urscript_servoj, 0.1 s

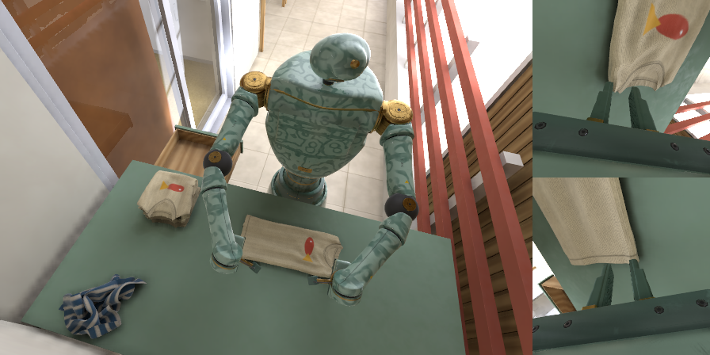R joints 87 12 -88 41 141 -129 -13, 555 -161 858, -43 0 -90, 90 -1 -43, 24. L joints 85 16 -85 47 140 -132 -9, 544 175 858, -44 1 -90, -90 0 44, 24. Torso joints 287. Base. Camera 886 -24 1811, -57 -10 -82, -25 97 5
servoj([1.5178, 0.2046, -1.5387, 0.7185, 2.4607, -2.2452, -0.2340]) # right
rq_move(199) # right
servoj([1.4871, 0.2763, -1.4755, 0.8277, 2.4508, -2.2957, -0.1657]) # left
rq_move(199) # left
set_torso([0.287])
set_base([0.000, 0.000, 0.0000])

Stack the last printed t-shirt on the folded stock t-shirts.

servoj([1.5376, 0.2093, -1.5394, 0.7279, 2.4948, -2.2762, -0.2060]) # right
servoj([1.5074, 0.2785, -1.4814, 0.8340, 2.4861, -2.3222, -0.1406]) # left
set_base([0.000, 0.000, 0.0001])
